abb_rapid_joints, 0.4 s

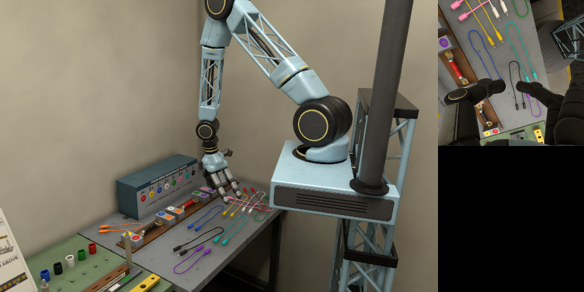R joints 24 43 -3 130 -30 12 -136, 453 -231 189, -11 -10 -99, -76 65 2, 19, tips 0 -22 158, 30 123 158, 0 20 160, -30 123 158. Torso joints 737. Base. Camera 78 1042 832, 26 -91 -32, -96 -28 1
MoveAbsJ [23.6,42.6,-2.6,130.3,-29.7,11.8,-135.7], vmax, fine, tool0;
g_MoveTo 18.9;
Set_thumb [0.0,-22.4,157.7];
Set_index [30.3,123.2,158.4];
Set_middle [0.0,19.8,160.0];
Set_ring [-30.3,123.2,158.4];
Set_torso [736.5];
Set_base [0.0,0.0,0.0];

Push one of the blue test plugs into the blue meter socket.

MoveAbsJ [38.0,55.4,11.8,121.1,-37.7,11.7,-150.7], vmax, fine, tool0;
g_MoveTo 19.3;
Set_thumb [0.0,-22.7,158.0];
Set_index [30.3,125.1,157.0];
Set_middle [0.0,20.5,159.8];
Set_ring [-30.3,125.1,157.0];
